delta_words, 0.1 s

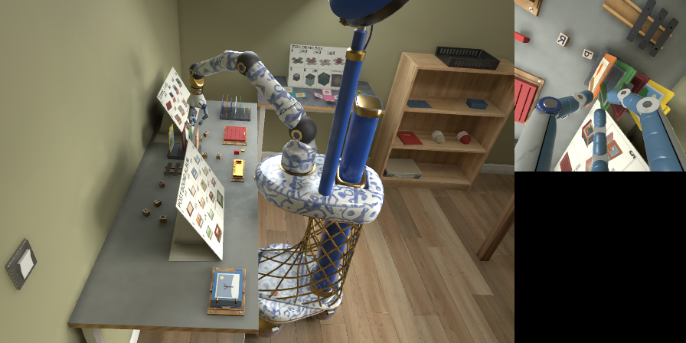R -242 881 1598, -4 100 -9, -100 -4 0, 22, tips 0 -19 147, 17 9 147, -17 9 147. Base. Camera 1060, 4 59 81, 100 -7 0

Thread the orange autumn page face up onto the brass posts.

R down 15 tipaway 0 open 1i500500500m500500500
